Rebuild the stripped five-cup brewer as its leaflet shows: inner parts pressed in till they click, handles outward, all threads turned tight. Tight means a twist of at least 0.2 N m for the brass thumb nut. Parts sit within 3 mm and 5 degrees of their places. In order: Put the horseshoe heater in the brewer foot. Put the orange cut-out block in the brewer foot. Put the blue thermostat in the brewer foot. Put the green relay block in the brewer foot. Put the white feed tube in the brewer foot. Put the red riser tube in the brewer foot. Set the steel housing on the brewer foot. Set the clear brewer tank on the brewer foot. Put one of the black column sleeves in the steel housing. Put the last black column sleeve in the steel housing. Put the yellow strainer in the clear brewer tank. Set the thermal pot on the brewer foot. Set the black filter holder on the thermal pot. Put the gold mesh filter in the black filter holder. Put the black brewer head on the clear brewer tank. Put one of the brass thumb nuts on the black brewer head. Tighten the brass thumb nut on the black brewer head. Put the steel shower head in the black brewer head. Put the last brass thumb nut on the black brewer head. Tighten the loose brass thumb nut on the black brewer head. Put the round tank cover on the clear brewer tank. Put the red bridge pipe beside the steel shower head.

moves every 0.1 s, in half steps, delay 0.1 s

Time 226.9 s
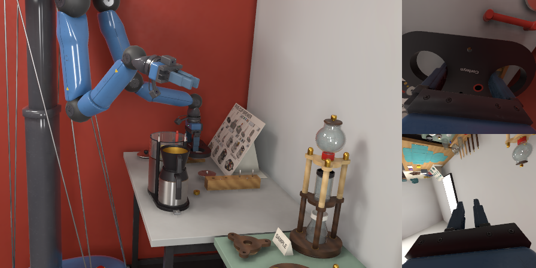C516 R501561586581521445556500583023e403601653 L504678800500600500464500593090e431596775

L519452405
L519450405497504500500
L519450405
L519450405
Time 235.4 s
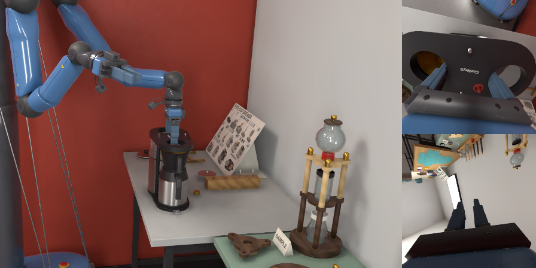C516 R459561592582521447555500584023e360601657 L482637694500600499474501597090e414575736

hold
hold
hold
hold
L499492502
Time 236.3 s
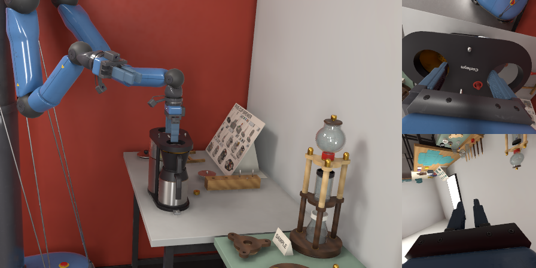C516 R459561592582521447555500584023e360601657 L482635694500600499474501597094e413575736

L498424506501500498460
L498428522501504496460
L497442542502508494460
L497464567503512490460
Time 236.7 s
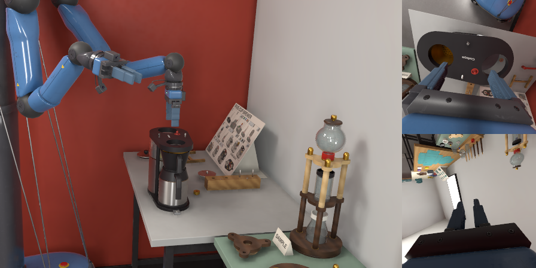C516 R459561592582521447555500584023e360601657 L482618696502600499476501597089e413575736

L498484586504514485464
L496494597505516484500
L496498602504518483500
L496506597504518483500
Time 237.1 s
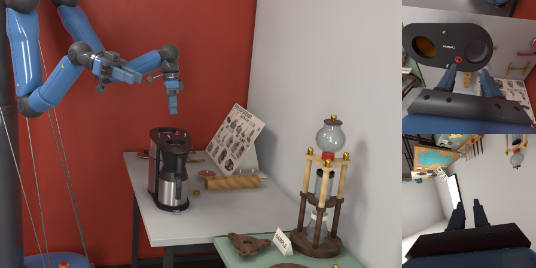C516 R459561592582521447555500584023e360601657 L482613713513599501486501599054e407584745

L497516590504516485500
L497534574502512488500
L498554557501508493500
L497576542501504496500
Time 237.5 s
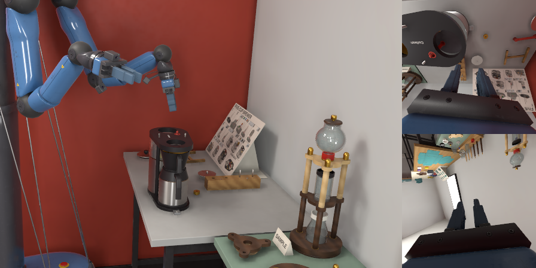C516 R459561592582521447555500584023e360601657 L481615731523597501497500600038e397592756

L499590530
L498598524
L497598523
L497598523
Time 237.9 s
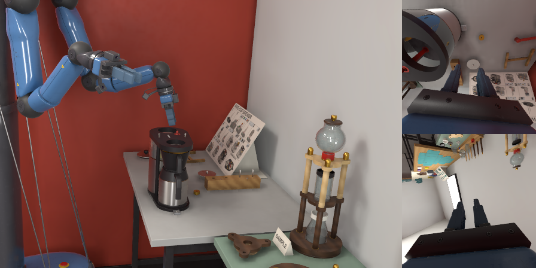C516 R459561592582521447555500584023e360601657 L481636741526597500500500600038e390595761

L498598524
L498596524
L497598523
L497598523
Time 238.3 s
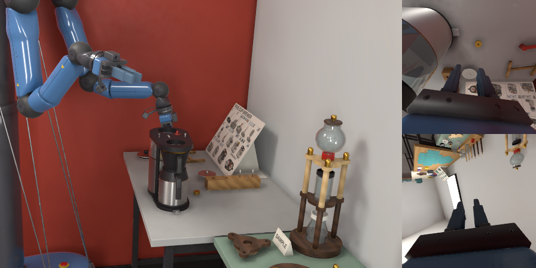C516 R459561592582521447555500584023e360601657 L480658746526597500500500600038e387596763

L497596523
L498586522
L499572517
L498550512
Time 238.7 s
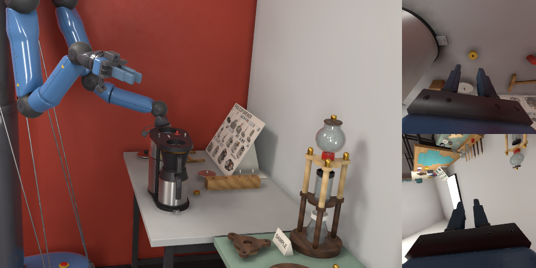C516 R459561592582521447555500584023e360601657 L480677751526597500500500600038e390595763

L499530507
L499514504
hold
hold
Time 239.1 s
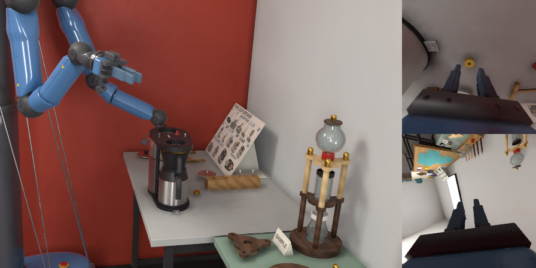C516 R459561592582521447555500584023e360601657 L480687753526597500500500600038e394594763

hold
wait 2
L501500498
hold
hold
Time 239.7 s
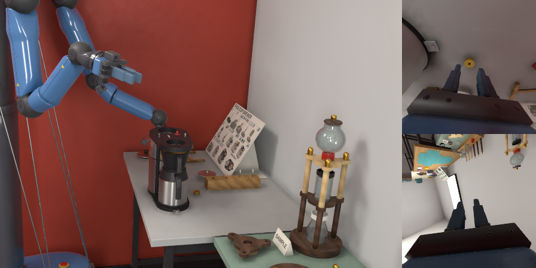C516 R459561592582521447555500584023e360601657 L480687753526597500500500600038e394594763

hold
L500504500
L502510501
L502518501
L500524500
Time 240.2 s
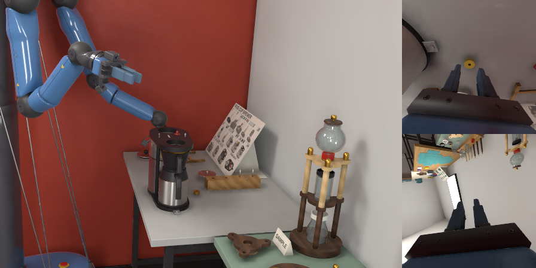C516 R459561592582521447555500584023e360601657 L480689753526597500500500600038e395593763

L500526500
L500524500
L500518500
L500510500
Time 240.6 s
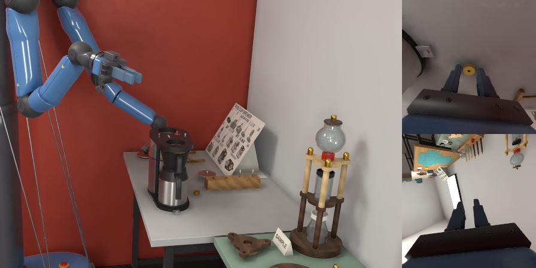C516 R459561592582521447555500584023e360601657 L480694753526597500500500600038e400591763

hold
hold
L500500500500500500462
hold
hold
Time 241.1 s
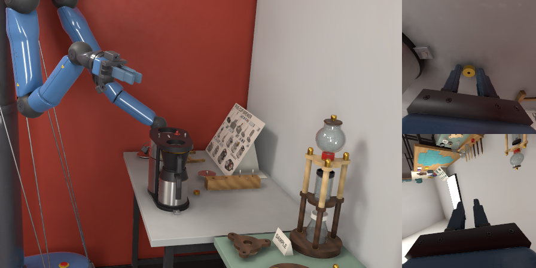C516 R459561592582521447555500584023e360601657 L480695753526597500500500600038e402590762

hold
hold
hold
L500488500
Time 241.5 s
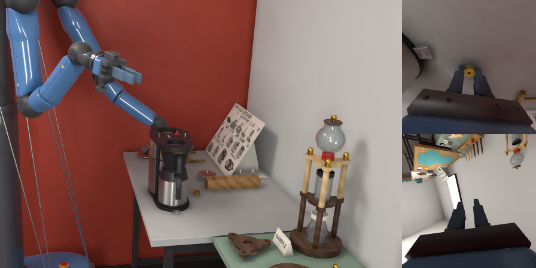C516 R459561592582521447555500584023e360601657 L480695753526597500500500600026e402590762

L500474497
L499454492
L497434485
L495414481
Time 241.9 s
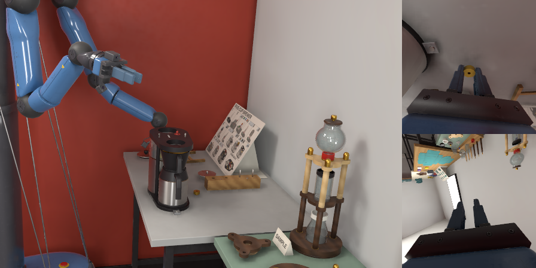C516 R459561592582521447555500584023e360601657 L480690752526597500500500600026e397593763

L496402476
L497396472
L497396472
L497396472
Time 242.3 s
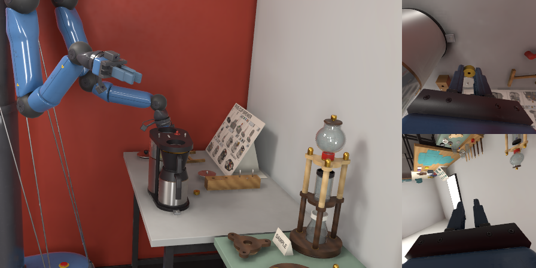C516 R459561592582521447555500584023e360601657 L479666746526596500500500600026e387596763

L497398472
L497396472
L497394472
L497396472
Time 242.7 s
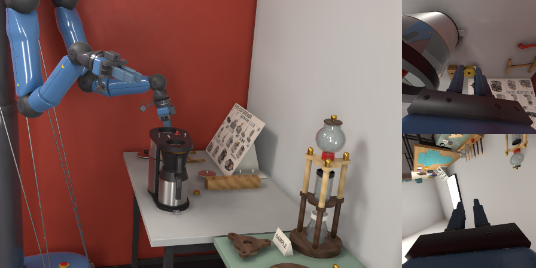C516 R459561592582521447555500584023e360601657 L478643740526597500500500600026e386597761

L497400469
L497412459
L494430444500502500500
L492454427
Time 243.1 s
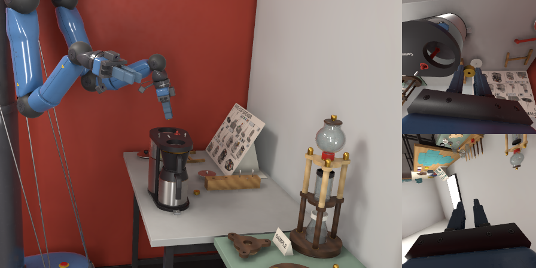C516 R459561592582521447555500584023e360601657 L477623732526597500500500600026e391595758

L489474412
L488492400
L486504396
L486514396
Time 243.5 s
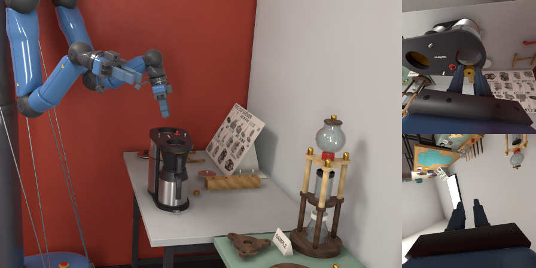C516 R459561592582521447555500584023e360601657 L474618712526597500501499600026e394592750

L486518402
L488522419
L493522438
L494516462
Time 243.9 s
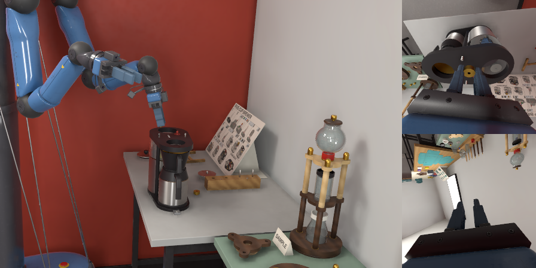C516 R459561592582521447555500584023e360601657 L472622694526597501501499600026e396588740

L497510482
L499504494
hold
hold
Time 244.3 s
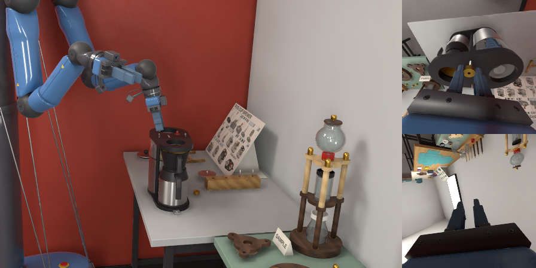C516 R459561592582521447555500584023e360601657 L471625688526597500501500600026e396587738

hold
L499504502
L500506503
L500512503
L500516503
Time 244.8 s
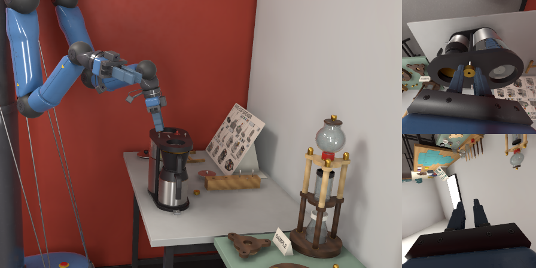C516 R459561592582521447555500584023e360601657 L471626689526597500501500600026e396587738

L499518502
L499516502
L500514500
L500508500
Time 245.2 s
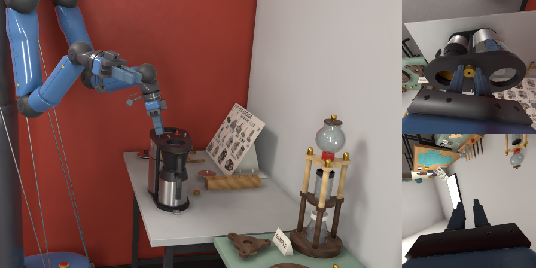C516 R459561592582521447555500584023e360601657 L471630689526597500501500600026e395588739

L499504502502500501500
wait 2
L500504500502500501510
L500504500500500500508
hold
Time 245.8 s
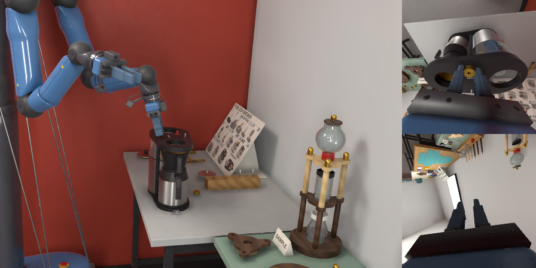C516 R459561592582521447555500584023e360601657 L471630689526597500501500600026e395588739

hold
hold
L500498500
L499498502501500508500
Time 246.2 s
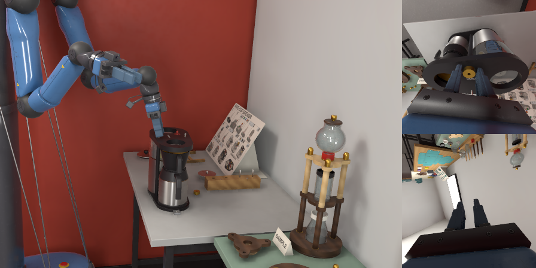C516 R459562592582521447555500584023e360601657 L471631689526597500501500600034e395588739

L496500502501500521500
L496502499501500531500
L496502499500500536500
L497498500499500527500
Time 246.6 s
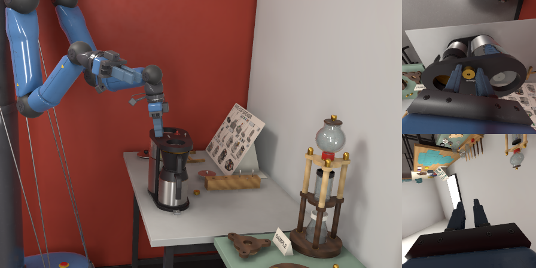C516 R459561592582521447555500584023e360601657 L471631689516599500501499600034e401584737

hold
hold
hold
L497498500500500500493
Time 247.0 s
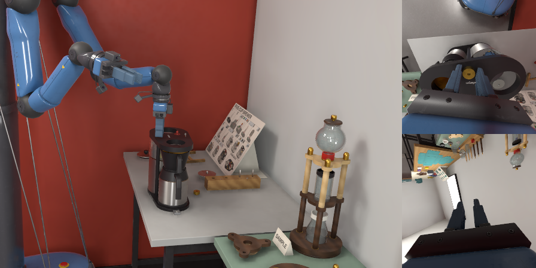C516 R459562592582521447555500584023e360601657 L470631689500600500501500600034e405581735

L500500500
L501500498500500500493
hold
L500500500500500500493
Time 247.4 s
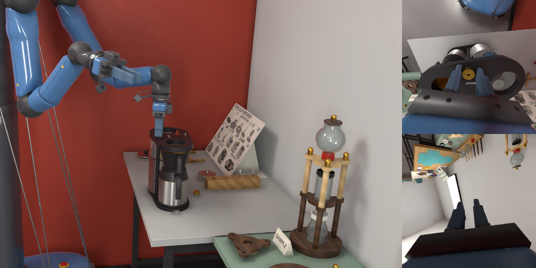C516 R459561592582521447555500584023e360601657 L470631689500600500501500600030e405581735

L499500502500500500493
hold
L500500500500500500493
hold
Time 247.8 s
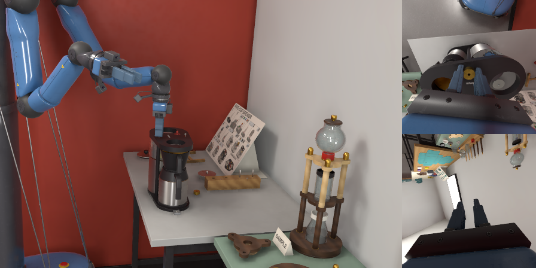C516 R459561592582521447555500584023e360601657 L470631689500600500501500600027e405581735

hold
L500500500500522500500
L500500500500564500500
L500500500500592500500
L500500500500600500500
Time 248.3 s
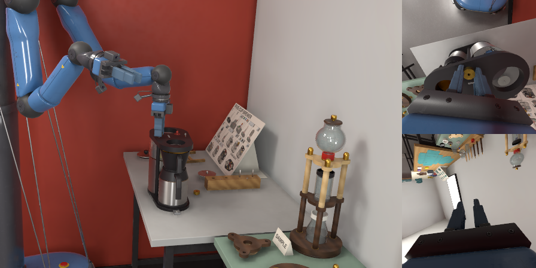C516 R459561592582521447555500584023e360601657 L470631689500600500514500599026e406581735

L500500500500602500500
L500500500500602500500
L500500500500602500500
L500500500500602500500
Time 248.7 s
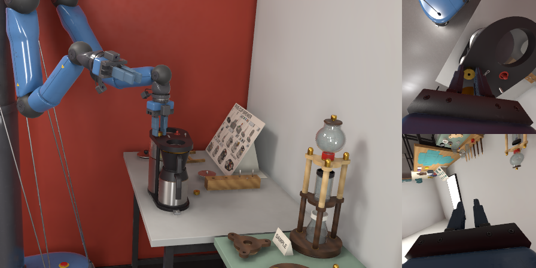C516 R459561592582521447555500584023e360601657 L470631689500600500579500562026e405581735

L500500500500602500500
L500500500500602500500
L500500500500602500500
L499500502500602500500
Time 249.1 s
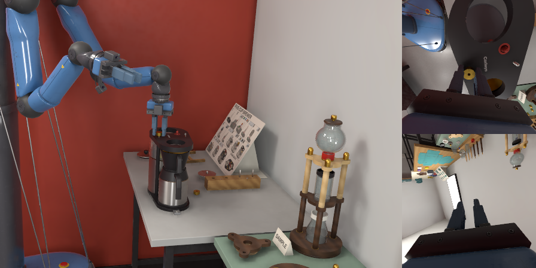C516 R459561592582521447555500584023e360601657 L470631689500600500598500479026e405581735

L499500502500602500500
L499500502502602501500
L499500502502602501500
L499500502500602500500
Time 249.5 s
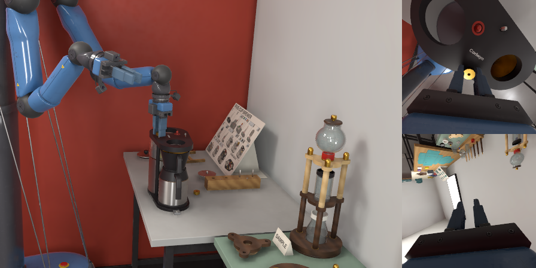C516 R459561592582521447555500584023e360601657 L470631689500600500555500417026e405581735

L499500502500602500500
L499500502502602501500
L499500502500578500500
L499500502500536500500
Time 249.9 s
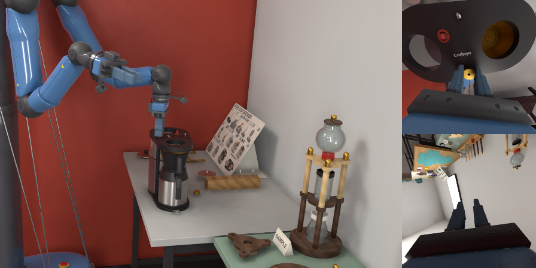C516 R459561592582521447555500584023e360601657 L470631689500600500481500402026e406581735

hold
hold
L499500502500500500510
L499500502500500500508
hold
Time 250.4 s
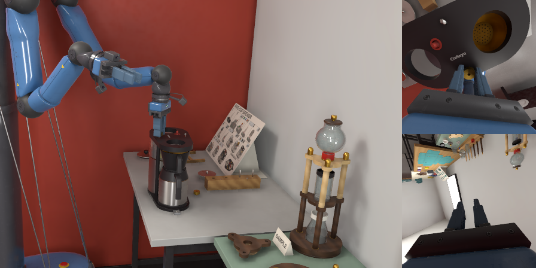C516 R459561592582521447555500584023e360601657 L470631689500600500465500406026e405581735

hold
hold
hold
L500498500500494500500
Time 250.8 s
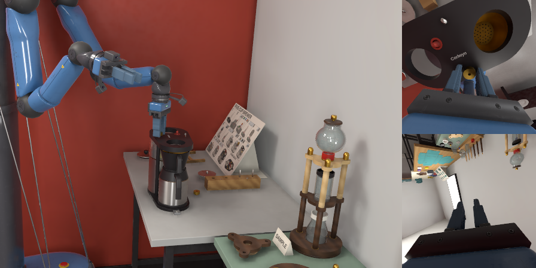C516 R459561592582521447555500584023e360601657 L470631689500600500465500406034e405581735

L500498500500456500500
L501500498500414500500
L500500500500394500500
L500498500500392500500
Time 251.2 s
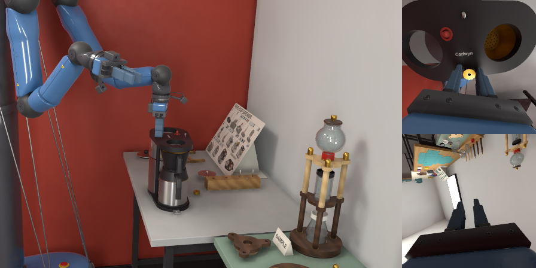C516 R459561592582521447555500584023e360601657 L470631689500600500508500400034e405581735

L500498500500392500500
L500500500500392500500
L498500499500392500500
L498500499500392500500
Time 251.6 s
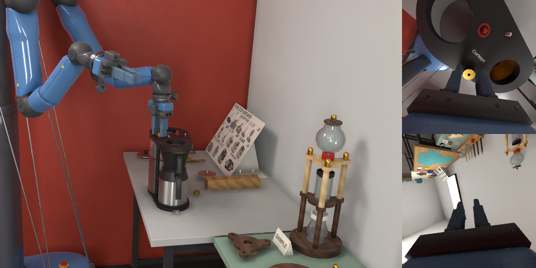C516 R459561592582521447555500584023e360601657 L470631689500600500572500431034e406581735

L499500502500392500500
L499500502500392500500
L500498500500392500500
L500498500500392500500
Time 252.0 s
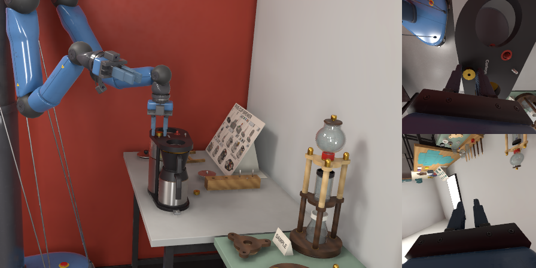C516 R459561592582521447555500584023e360601657 L470631689500600500600500506034e405581735

L500500500500392500500
L500500500500392500500
L500500500500392500500
L500500500500392500500
